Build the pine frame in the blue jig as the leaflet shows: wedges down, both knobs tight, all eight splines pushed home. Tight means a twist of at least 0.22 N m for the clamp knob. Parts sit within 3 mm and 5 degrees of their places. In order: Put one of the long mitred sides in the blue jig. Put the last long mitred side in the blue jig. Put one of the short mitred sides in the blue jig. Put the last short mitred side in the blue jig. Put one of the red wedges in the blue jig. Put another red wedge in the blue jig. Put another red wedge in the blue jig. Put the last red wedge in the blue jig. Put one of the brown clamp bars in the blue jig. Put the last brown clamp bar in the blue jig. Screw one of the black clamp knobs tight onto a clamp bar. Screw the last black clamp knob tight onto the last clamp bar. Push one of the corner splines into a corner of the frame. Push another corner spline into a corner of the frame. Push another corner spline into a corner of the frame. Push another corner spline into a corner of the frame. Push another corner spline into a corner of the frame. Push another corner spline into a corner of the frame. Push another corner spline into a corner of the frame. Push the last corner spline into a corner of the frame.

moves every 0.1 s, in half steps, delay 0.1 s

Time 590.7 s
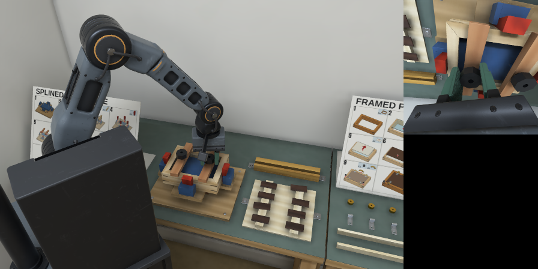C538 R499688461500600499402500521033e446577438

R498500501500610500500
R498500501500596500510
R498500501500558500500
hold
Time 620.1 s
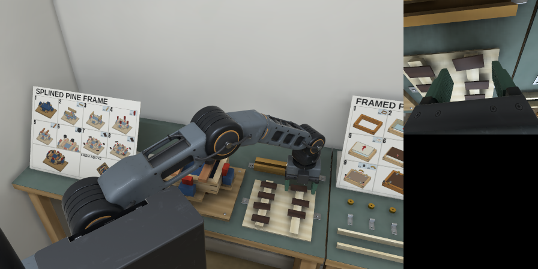C538 R570712451500600500597500478070e504624415

R499526506
R499524503
R500516500
hold
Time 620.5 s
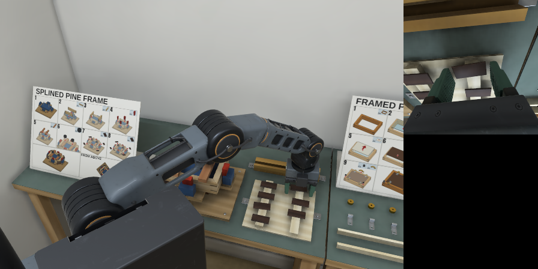C538 R570717452500600500597500478064e505628416

hold
R500498500500500500460
R500498500500500500460
R500500500500500500460
R500500500
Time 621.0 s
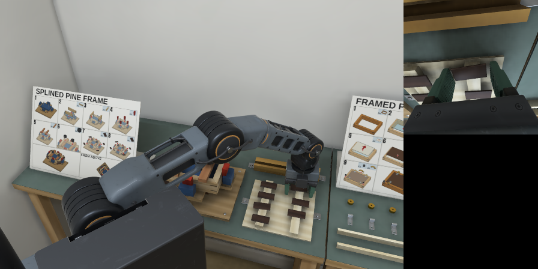C538 R570717452500600500597500478058e505627416

R500500500500500500460
R500500500500500500490
R500500500500500500490
R500500500500500500490
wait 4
R500490500
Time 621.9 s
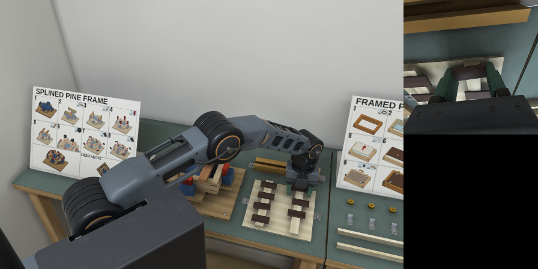C538 R570717452500600500597500478051e505628416

R498478501500496500500
R492462506500482500500
R481454511500466500500
R466454521500446500500
